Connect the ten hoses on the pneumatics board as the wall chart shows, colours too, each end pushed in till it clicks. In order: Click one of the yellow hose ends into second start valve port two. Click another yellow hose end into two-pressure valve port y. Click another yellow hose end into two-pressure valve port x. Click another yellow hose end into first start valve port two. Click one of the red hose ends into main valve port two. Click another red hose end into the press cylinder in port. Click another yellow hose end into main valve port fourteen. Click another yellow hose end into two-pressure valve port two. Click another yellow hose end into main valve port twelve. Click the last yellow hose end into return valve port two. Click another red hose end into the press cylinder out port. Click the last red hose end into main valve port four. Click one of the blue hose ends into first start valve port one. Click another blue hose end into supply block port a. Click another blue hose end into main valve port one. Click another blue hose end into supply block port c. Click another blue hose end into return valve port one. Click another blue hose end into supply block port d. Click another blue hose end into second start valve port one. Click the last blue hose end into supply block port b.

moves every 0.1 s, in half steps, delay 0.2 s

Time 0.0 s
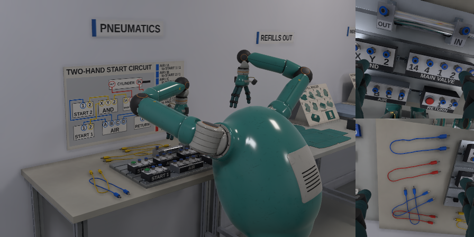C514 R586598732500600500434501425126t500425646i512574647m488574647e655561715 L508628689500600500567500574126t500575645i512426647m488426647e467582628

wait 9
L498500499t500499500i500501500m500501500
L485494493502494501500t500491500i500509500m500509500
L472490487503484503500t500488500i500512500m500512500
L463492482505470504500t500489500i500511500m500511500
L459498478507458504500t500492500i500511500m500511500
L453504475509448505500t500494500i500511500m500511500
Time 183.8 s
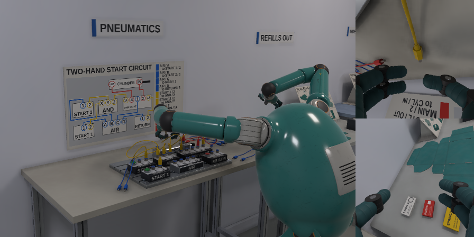C514 R636607780528545585582535454070t500455644i512543645m488543645e689560749 L494650749518576563402519504021t500519630i512482631m488481631e496601638

hold
hold
L502510501500492500500
L503522503500486500500e500490500
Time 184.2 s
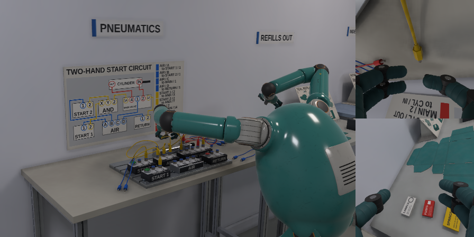C514 R636607780528545585582535454070t500455644i512543645m488543645e689560749 L494651749517576563402519504021t500519630i512482631m488481631e496601638

L504526501497482500500e501490498
L502524501499484502500e500496503
L503528500500490500500e500502500
L501528498
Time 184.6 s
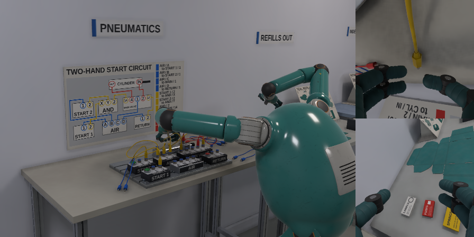C514 R636607780528545585582535454070t500455644i512543645m488543645e689560749 L495655749511577563402519494021t500519630i512482631m488481631e496600638

L500520500
L500516500
L502508501
hold
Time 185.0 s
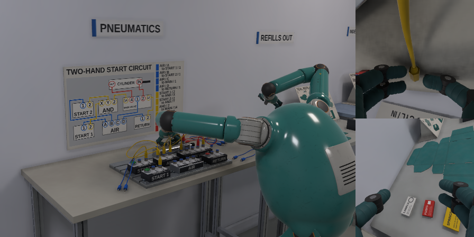C514 R636607780528545585582535454070t500455644i512543645m488543645e689560749 L495660749509576564402519491021t500519630i512482631m488481631e496601638

hold
Li500499500
hold
hold
L498502499
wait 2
Lt500495500i500505500m500505500
hold
Lm500505500
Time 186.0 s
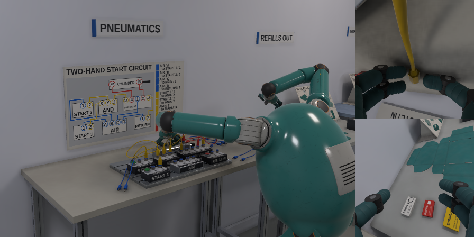C514 R636607780528545585582535454070t500455644i512543645m488543645e689560749 L495661749509576564402519491021t500519630i512481630m488481631e496602638

Lt500497500i500505500m500505500
Lt500497500i500505500m500505500
Lt500497500m500505500
Lt500502500i500499501m500505500
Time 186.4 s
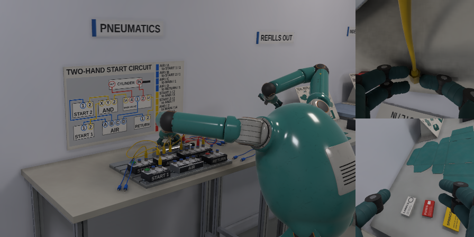C514 R636607780528545585582535454070t500455644i512543645m488543645e689560749 L495661749509576564402519491011t500514630i512485630m488487631e496602638

Lt500500499i500500501m500501500
Lt500493495i500506497m500505497
Lt500493496i500505498m500503498
Lt500496499i500504499m500502499
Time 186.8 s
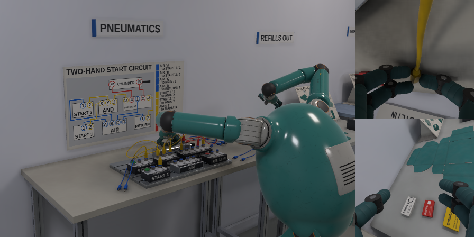C514 R636607780528545585582535454070t500455644i512543645m488543645e689560749 L495660749509576564402519491009t500515630i512487631m488491631e496601638

Lt500496499i500504499
Lt500496498i500504498
Lt500495497i500505498m500503499
hold
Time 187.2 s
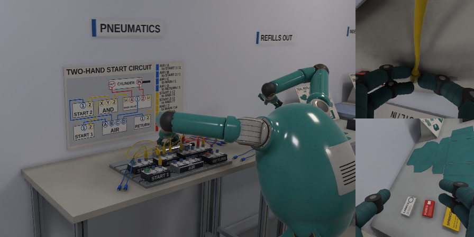C514 R636607780528545585582535454070t500455644i512543645m488543645e689560749 L495660749509576564402519491006t500512629i512488630m488492630e496601638

L502500501t500494496i500506497m500504499
L502496501
L502486501t500493496i500507497
L499472502t500492496i500508496m500504498
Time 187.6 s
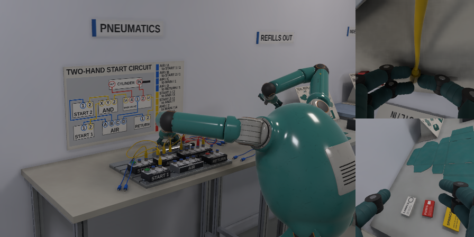C514 R636607780528545585582535454070t500455644i512543645m488543645e689560749 L495660749509576564402519491005t500512629i512488630m488493630e496601638

L499460502
L500452500t500491495i500510495m500503498
L501434498497498495500m500502499
L503410497493492484500i500511495
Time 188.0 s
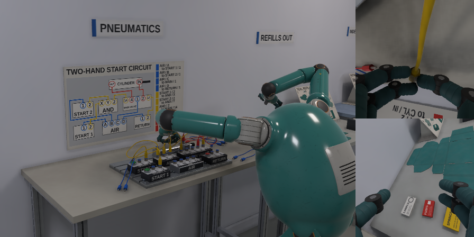C514 R636607780528545585582535454070t500455644i512543645m488543645e689560749 L495655749509576564402519491002t500511629i512487631m488498628e496599638

L509396492488488471500
L519396484481484463500
L529400478478482461500t500490494i500513494m500502500
L536406470477480459500t500489493i500514493m500503499
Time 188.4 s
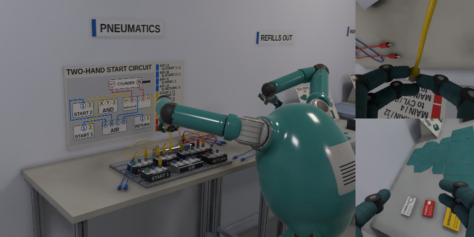C514 R636607780528545585582535454070t500455644i512543645m488543645e689560749 L496638748515578561406529485000t500511630i512487631m488499627e497592638

L544412461476480461500t500488492i500515492m500504498
L552420455474480462500t500487492i500516492m500504498
L560432448471480463500i500517491
L565442442469480463500t500486491m500504498
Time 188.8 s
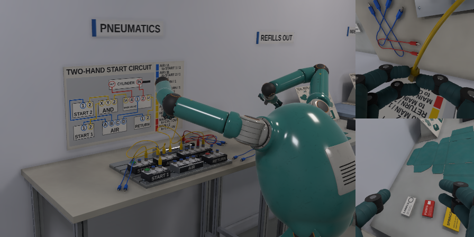C514 R636607780528545585582535454070t500455644i512543645m488543645e689560749 L504617741530581550421551465000t500510630i512487631m488500627e499583639

L570456439469480466500t500486490i500518490m500505497
L573468436468480467500t500485489i500519489m500506496e499472467
L576478433466482469500e497480463
L578488430463482469500e496486465
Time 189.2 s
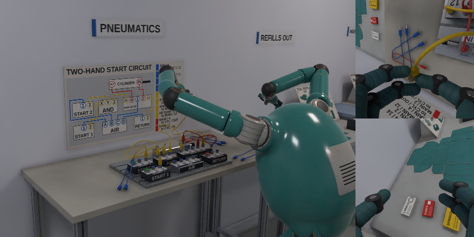C514 R636607780528545585582535454070t500455644i512543645m488543645e689560749 L518604728545581538443559442000t500510630i512487632m488501627e499576634

L578500430462482470500t500484489i500520488m500506496e494494464
L578512433461482472500
L576524436461484475500t500483487i500521487m500507495
L568536442461484478500e496500473
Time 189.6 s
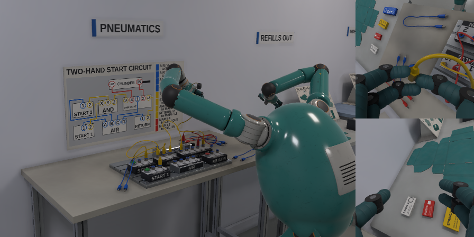C514 R636607780528545585582535454070t500455644i512543645m488543645e689560749 L535601713558578524465550421000t500510630i512486632m488501627e498572626

L561546447462486480500t500482486i500522486m500508494e507476477
L558558450460486479500e516456485
L553572453459486481500e518458500
L542588463459486483500t500481485i500523485e510484519
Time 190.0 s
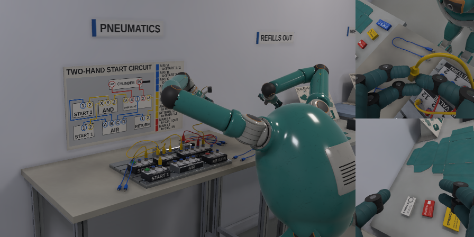C514 R636607780528545585582535454070t500455644i512543645m488543645e689560749 L550608699568572510483529406000t500510630i512486632m488502627e498571620

L529590472464490487500i500520489m500507495e502504531
L516576485478494492500t500483487i500519490m500505496e498512527
L505554494t500486490i500517492m500503497
L503530497t500490493i500514494m500501499
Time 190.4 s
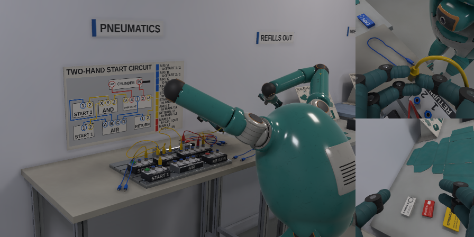C514 R636607780528545585582535454070t500455644i512543645m488543645e689560749 L560626690576564496494501400000t500509630i512486632m488502627e501566622

hold
hold
hold
hold
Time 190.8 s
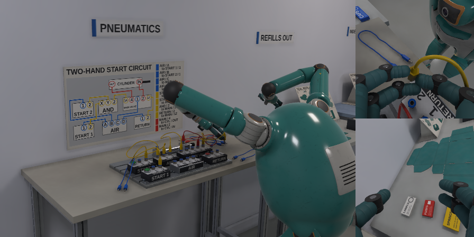C514 R636607780528545585582535454070t500455644i512543645m488543645e689560749 L560633690577563495495498400000t500509631i512486632m488501628e500568625

hold
L499498502
hold
hold
